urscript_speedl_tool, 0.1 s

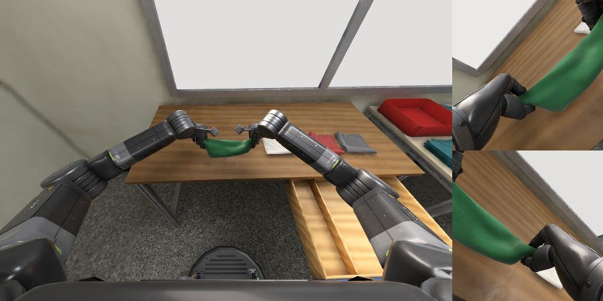R 118 500 476, 0 100 1, -12 -1 99, 1, tips 13 32 125, 17 47 124, 5 50 127, -13 47 122, -28 69 109. L -105 500 473, 0 100 1, -21 1 -98, 1, tips 16 -35 125, 24 -50 126, 5 -52 127, -13 -48 122, -27 -49 109. Base. Head 0 49. Camera 1446, 0 76 65, 100 0 0

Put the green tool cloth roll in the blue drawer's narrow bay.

speedl(in_tool([0.003, 0.005, 0.002, 0.00, 0.00, 0.00]), a=5) # right
rq_move(255) # right
set_thumb([0.000, 0.000, 0.000]) # right
set_index([0.000, 0.000, 0.000]) # right
set_middle([0.000, 0.000, 0.000]) # right
set_ring([0.000, 0.000, 0.000]) # right
set_little([-0.002, -0.012, 0.000]) # right
speedl(in_tool([-0.004, -0.004, 0.003, 0.00, 0.00, 0.00]), a=5) # left
rq_move(255) # left
set_thumb([0.000, 0.000, 0.000]) # left
set_index([0.000, 0.000, 0.000]) # left
set_middle([0.000, 0.000, 0.000]) # left
set_ring([0.000, 0.000, 0.000]) # left
set_little([0.000, 0.000, 0.000]) # left
set_base([0.000, 0.006, -0.07])
set_head([0.00, 0.00])
